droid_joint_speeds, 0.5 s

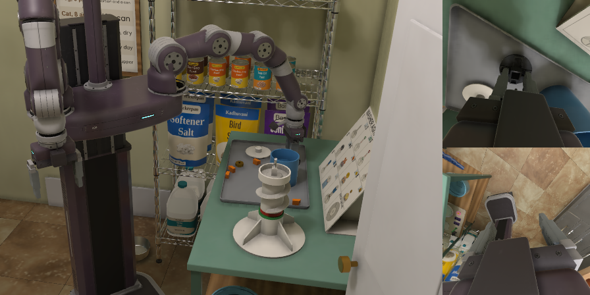R joints 16 7 29 123 0 21 -16, 320 -260 273, 0 0 -100, 0 -100 0, 94. L joints 80 78 10 61 0 31 -11, 147 668 38, 0 0 -100, 93 -36 0, 34. Torso joints 847. Base. Camera 1468 -553 968, -74 50 -46, 55 84 3

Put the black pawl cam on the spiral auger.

[0.00, 0.00, 0.00, 0.00, 0.00, 0.00, 0.00, 0.00, 0.00, 0.04, 0.00, -0.04, 0.00, 0.00, 0.00, 0.64, 0.000, 0.000, 0.000, 0.000]
